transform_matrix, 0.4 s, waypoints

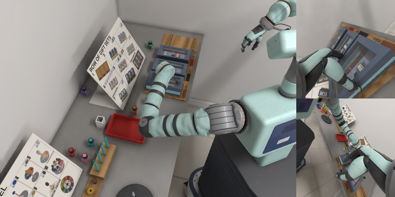R 359 -78 328, 0 0 -100, 9 100 0, 23, tips 12 15 105, 13 64 106, 5 36 62. L 528 239 65, 9 12 -99, -81 58 -1, 81, tips 13 12 102, 18 -91 103, 4 -89 105. Base. Camera -332 653 1142, 57 -21 -79, -35 -94 0
right matrix: -0.996 0.085 -0.002 0.359 0.085 0.996 0.003 -0.078 0.002 0.002 -1.000 0.328; gripper: 0.023; thumb: 0.012 0.015 0.105; index: 0.013 0.064 0.106; middle: 0.005 0.036 0.062
left matrix: -0.573 -0.815 0.093 0.528 -0.806 0.580 0.115 0.239 -0.148 -0.009 -0.989 0.065; gripper: 0.081; thumb: 0.013 0.012 0.102; index: 0.018 -0.091 0.103; middle: 0.004 -0.089 0.105
base: 0.000 0.000 0.000

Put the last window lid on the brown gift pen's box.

right matrix: -0.996 0.094 -0.005 0.358 0.094 0.996 0.001 -0.077 0.005 0.001 -1.000 0.328; thumb: 0.014 0.013 0.105; index: 0.014 0.064 0.106; middle: 0.005 0.037 0.061
left matrix: -0.569 -0.814 0.118 0.528 -0.812 0.579 0.079 0.239 -0.133 -0.051 -0.990 0.057; gripper: 0.075; thumb: 0.011 0.006 0.103; index: 0.018 -0.080 0.106; middle: 0.004 -0.085 0.105
base: -0.001 0.000 0.000
